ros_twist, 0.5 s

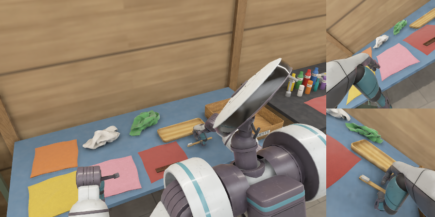R 764 -239 804, 0 -1 -100, 100 3 0, 13, tips 25 34 133, 26 82 135, 8 54 92. L 501 426 957, 0 0 -100, -100 0 0, 119, tips 21 14 152, 30 -130 154, 6 -130 154. Base. Camera -342 420 1898, 78 -30 -55, -38 -92 -4

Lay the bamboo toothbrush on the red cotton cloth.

right_twist: {linear: {x: 0.001, y: 0.000, z: -0.011}, angular: {x: 0.01, y: 0.01, z: 0.00}}
right_gripper: {position: 0.012}
right_thumb: {thumb_x: 0.000, thumb_y: 0.000, thumb_z: 0.002}
right_index: {index_x: 0.000, index_y: 0.002, index_z: 0.002}
right_middle: {middle_x: 0.000, middle_y: 0.001, middle_z: 0.004}
left_twist: {linear: {x: 0.000, y: 0.000, z: 0.000}, angular: {x: 0.00, y: 0.00, z: 0.00}}
left_gripper: {position: 0.119}
left_thumb: {thumb_x: 0.000, thumb_y: 0.000, thumb_z: 0.000}
left_index: {index_x: 0.000, index_y: 0.000, index_z: 0.000}
left_middle: {middle_x: 0.000, middle_y: 0.000, middle_z: 0.000}
cmd_vel: {linear: {x: 0.000, y: 0.000}, angular: {z: 0.000}}
